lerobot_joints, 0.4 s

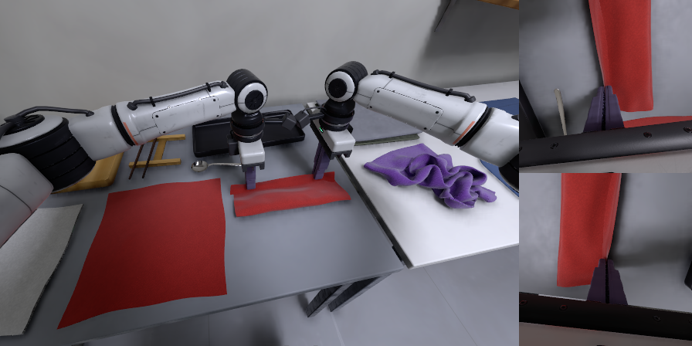R joints 81 29 -82 77 81 -91 -53, 544 -163 25, 0 0 -100, 98 19 0, 2. L joints 81 11 -84 74 80 -92 -17, 510 24 25, 0 0 -100, -98 -19 0, 2. Torso joints 280. Base. Head 0 48. Camera 149 0 467, 67 0 -74, 0 -100 0
{"right_j1.pos": 80.5, "right_j2.pos": 28.7, "right_j3.pos": -82.2, "right_j4.pos": 76.9, "right_j5.pos": 81.5, "right_j6.pos": -91.1, "right_j7.pos": -53.2, "right_grip.pos": 2, "left_j1.pos": 80.8, "left_j2.pos": 11.0, "left_j3.pos": -83.7, "left_j4.pos": 74.5, "left_j5.pos": 79.9, "left_j6.pos": -92.0, "left_j7.pos": -16.5, "left_grip.pos": 2, "t1.pos": 280.0, "forward.pos": 0.0, "left.pos": 0.0, "turn_left.pos": 0.0, "pan.pos": -0.1, "tilt.pos": 48.0}

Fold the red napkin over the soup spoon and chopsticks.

{"right_j1.pos": 80.3, "right_j2.pos": 28.6, "right_j3.pos": -82.2, "right_j4.pos": 76.7, "right_j5.pos": 81.3, "right_j6.pos": -90.9, "right_j7.pos": -53.2, "right_grip.pos": 2, "left_j1.pos": 80.6, "left_j2.pos": 11.0, "left_j3.pos": -83.8, "left_j4.pos": 74.4, "left_j5.pos": 79.7, "left_j6.pos": -91.7, "left_j7.pos": -16.6, "left_grip.pos": 2, "t1.pos": 280.0, "forward.pos": 0.0, "left.pos": 0.1, "turn_left.pos": 0.0, "pan.pos": -0.1, "tilt.pos": 48.0}
